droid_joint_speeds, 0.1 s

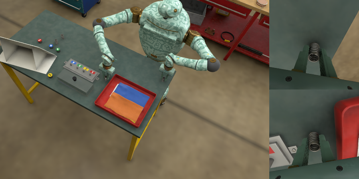R joints 105 41 -101 91 111 -90 79, 589 -224 879, 16 0 -99, 2 100 0, 23. L joints 121 44 -120 141 101 -84 122, 368 173 881, 16 1 -99, 0 100 1, 23. Torso joints 245. Base. Camera 1381 288 2271, -49 -17 -85, -45 89 9

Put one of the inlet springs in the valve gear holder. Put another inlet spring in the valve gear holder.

[0.17, 0.03, 0.03, 0.06, 0.19, -0.18, 0.07, 0.83, 0.20, 0.01, 0.08, 0.03, 0.28, -0.04, -0.04, 0.83, 0.000, 0.000, 0.000, 0.00]
